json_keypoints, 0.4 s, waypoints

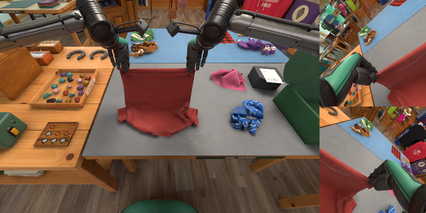R 575 -118 202, 0 0 -100, 100 1 0, 0, tips 15 40 125, 22 52 126, 4 50 126, -12 47 122, -27 49 109. L 575 129 206, 0 0 -100, -100 -1 0, 0, tips 15 -37 125, 21 -50 126, 4 -48 126, -12 -47 122, -27 -49 109. Base. Head 0 43. Camera 133 0 497, 65 0 -76, 0 -100 0
{"right": {"points": [575.6, -117.6, 322.3, 565.4, -118.2, 202.3, 585.4, -118.0, 202.3], "thumb": [15.2, 40.3, 124.7], "index": [22.1, 52.0, 126.2], "middle": [3.6, 49.7, 125.6], "ring": [-12.4, 47.1, 122.0], "little": [-27.3, 48.6, 109.3]}, "left": {"points": [574.6, 128.6, 325.9, 565.0, 128.4, 205.8, 585.0, 128.6, 205.9], "thumb": [15.3, -36.9, 124.9], "index": [21.3, -50.5, 125.7], "middle": [3.6, -48.2, 125.6], "ring": [-12.4, -46.9, 121.9], "little": [-27.2, -48.6, 109.3]}, "base": [0.0, 0.0, 0.000], "head": [-0.001, 0.749]}

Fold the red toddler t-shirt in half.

{"right": {"points": [603.0, -117.6, 300.0, 592.6, -118.2, 180.0, 612.7, -118.1, 180.0], "thumb": [21.4, 83.4, 99.3], "index": [17.8, 24.2, 111.9], "middle": [5.3, 37.6, 119.1], "ring": [-12.4, 47.6, 122.0], "little": [-27.1, 49.4, 109.3]}, "left": {"points": [602.4, 128.9, 303.6, 592.8, 128.8, 183.5, 612.8, 128.9, 183.6], "thumb": [21.2, -80.8, 99.4], "index": [18.1, -24.7, 112.3], "middle": [5.1, -36.9, 118.6], "ring": [-12.4, -47.6, 121.9], "little": [-27.1, -49.4, 109.3]}}
